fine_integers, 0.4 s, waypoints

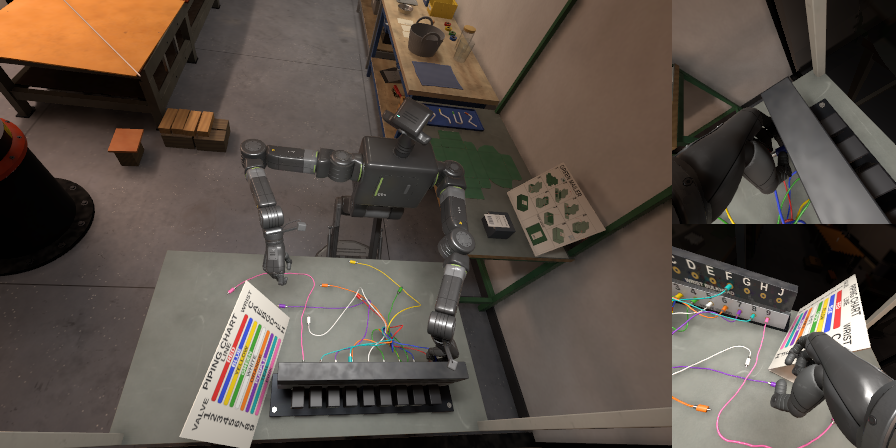R 402 -401 1054, 7 35 -93, 98 -17 0, 14, tips 18 27 106, 17 68 107, 7 43 74, -10 40 66, -21 40 59. L 672 106 999, 19 -24 -95, -5 -97 24, 1, tips 14 -35 106, 18 -57 110, 6 -45 63, -10 -43 56, -22 -42 51. Base. Camera 866 -399 2057, -56 14 -81, 3 99 15
40232,-40075,105427,-22058,-18493,-4127,1383,1756,2661,10616,1717,6764,10749,654,4323,7400,-1002,4016,6575,-2116,3952,5922,67161,10551,99894,28848,-390,2810,137,1381,-3469,10632,1819,-5680,10985,639,-4533,6261,-974,-4326,5578,-2228,-4242,5101,0,0,0

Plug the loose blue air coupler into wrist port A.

40297,-40083,105394,-22052,-18479,-4100,1388,1752,2657,10616,1691,6750,10748,654,4326,7413,-1010,4063,6578,-2081,3955,5931,67708,10678,100151,28845,-454,2842,1,1979,-5075,9628,2212,-3985,9715,640,-4537,6255,-982,-4332,5563,-2198,-4240,5120,-2,0,-2
